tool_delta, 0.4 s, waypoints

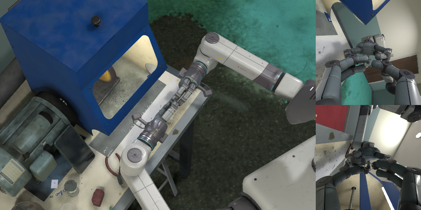R 6 1442 821, -51 -9 -85, 39 -91 -14, 31, tips 0 -25 129, 12 23 130, -12 23 130. L 10 1442 825, 52 8 85, 38 -91 -14, 8, tips 0 15 129, 12 -8 131, -12 -12 130. Camera 1541, -2 87 50, 100 3 0

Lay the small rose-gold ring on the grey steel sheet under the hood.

R500500491501500500499t500502500i500501501m500501501 L501499496502500499492t500497499i500502498m500503499
